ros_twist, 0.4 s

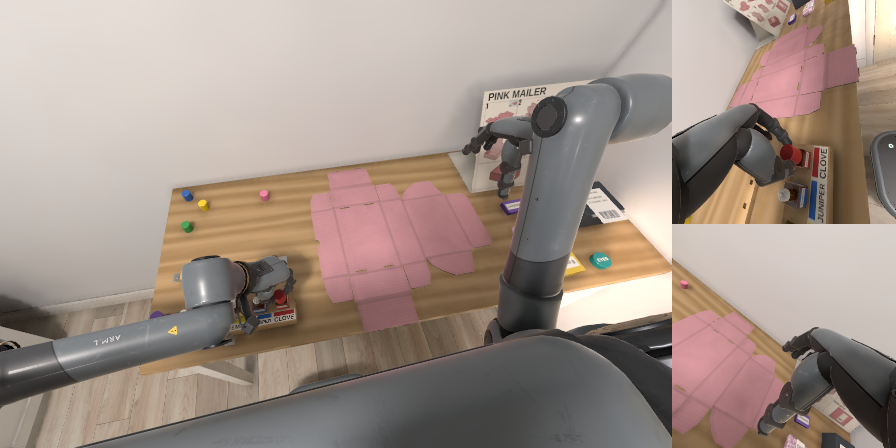R 436 -382 321, 0 0 -100, 100 0 0, 96, tips 17 -13 122, 29 106 123, 6 107 125, -18 107 121. L 366 67 90, -5 8 -100, -59 80 10, 9, tips 15 -29 123, 25 -64 125, 6 -45 64, -13 -42 57. Base. Camera 119 -15 710, 54 -12 -83, -21 -98 0

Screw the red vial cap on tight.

right_twist: {linear: {x: 0.000, y: 0.000, z: 0.000}, angular: {x: 0.00, y: 0.00, z: 0.00}}
right_gripper: {position: 0.096}
right_thumb: {thumb_x: 0.000, thumb_y: 0.000, thumb_z: 0.000}
right_index: {index_x: 0.000, index_y: 0.000, index_z: 0.000}
right_middle: {middle_x: 0.000, middle_y: 0.000, middle_z: 0.000}
right_ring: {ring_x: 0.000, ring_y: 0.000, ring_z: 0.000}
left_twist: {linear: {x: 0.004, y: -0.006, z: -0.001}, angular: {x: -0.01, y: -0.01, z: -1.81}}
left_gripper: {position: 0.000}
left_thumb: {thumb_x: 0.000, thumb_y: 0.000, thumb_z: 0.000}
left_index: {index_x: 0.000, index_y: 0.000, index_z: 0.000}
left_middle: {middle_x: 0.000, middle_y: 0.000, middle_z: 0.000}
left_ring: {ring_x: 0.000, ring_y: 0.000, ring_z: 0.000}
cmd_vel: {linear: {x: 0.000, y: 0.000}, angular: {z: 0.000}}
